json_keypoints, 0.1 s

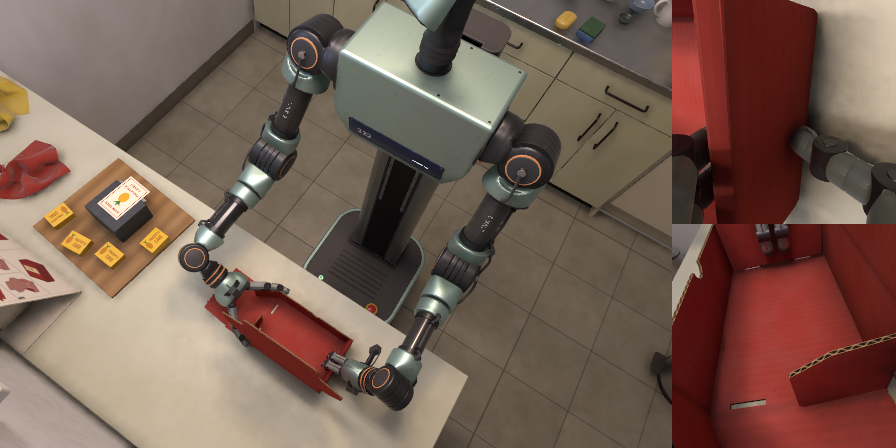R 503 -91 50, 1 88 -47, 99 -8 -12, 126, tips 0 -83 141, 12 79 143, -12 80 143. L 510 127 29, -2 -53 -85, 2 85 -53, 12, tips 0 12 142, 12 -16 146, -12 -16 145. Base. Camera 715 147 1244, -40 -17 -90, -53 84 8
{"right": {"points": [501.7, -197.3, 106.2, 431.1, -85.4, 58.9, 575.6, -97.0, 41.2], "thumb": [0.0, -82.6, 140.7], "index": [11.5, 78.7, 143.4], "middle": [-11.5, 79.8, 142.9]}, "left": {"points": [512.0, 189.7, 130.8, 510.5, 140.1, 20.5, 509.9, 113.3, 37.1], "thumb": [0.0, 12.4, 142.3], "index": [11.5, -16.3, 145.6], "middle": [-11.5, -16.3, 145.4]}, "base": [0.0, 0.0, 0.000]}

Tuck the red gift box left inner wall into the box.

{"right": {"points": [502.6, -197.1, 105.4, 431.7, -85.2, 58.5, 576.1, -96.9, 39.9], "thumb": [0.0, -73.6, 144.7], "index": [11.5, 70.7, 146.4], "middle": [-11.5, 67.8, 147.9]}, "left": {"points": [511.5, 192.8, 122.6, 509.5, 137.4, 15.7, 509.1, 120.5, 26.3], "thumb": [0.0, 1.4, 138.3], "index": [11.5, 0.7, 139.6], "middle": [-11.5, -0.3, 139.4]}}
